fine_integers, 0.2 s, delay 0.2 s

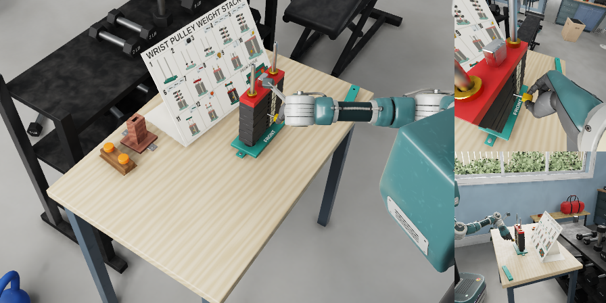R 592 2 103, 40 22 -89, 49 -87 0, 2, tips 12 37 122, 15 62 125, 6 45 63, -10 43 56, -22 42 51. Base. Camera -264 581 1108, 60 -29 -75, -44 -90 0
59247,153,10306,-28511,-7456,-6889,187,1243,3676,12222,1523,6248,12531,649,4478,6305,-1024,4271,5621,-2174,4216,5130,0,0,0

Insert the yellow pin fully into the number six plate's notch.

59946,973,10401,-28381,-7557,-6965,0,2343,7276,10222,2454,1941,9999,641,4430,6329,-1059,4212,5600,-2198,4205,5175,-7,-1,-5
